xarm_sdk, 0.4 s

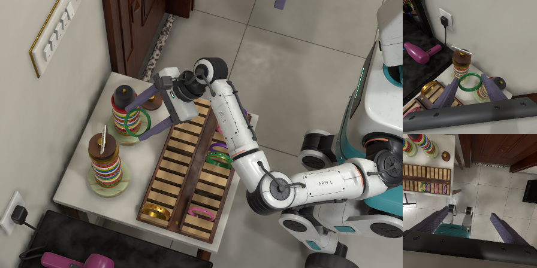R 408 -109 397, 0 0 -100, 0 -100 0, 128. L 645 311 230, 57 32 -75, 70 -67 24, 70. Base. Camera 337 941 1531, 10 -45 -89, -94 -33 6
right.set_servo_cartesian([407.9, -108.5, 397.3, 180.0, -0.1, 0.0])
right.set_gripper_position(850)
left.set_servo_cartesian([645.1, 310.9, 230.0, 162.1, -37.5, 57.4])
left.set_gripper_position(465)
base.move(0.0, 0.0, 0.0)

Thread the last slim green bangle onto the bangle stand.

right.set_servo_cartesian([408.1, -108.7, 397.3, 180.0, 0.0, 0.0])
left.set_servo_cartesian([699.6, 247.0, 241.3, 167.2, -61.3, 39.6])
left.set_gripper_position(405)
base.move(-0.2, 0.0, 0.0)
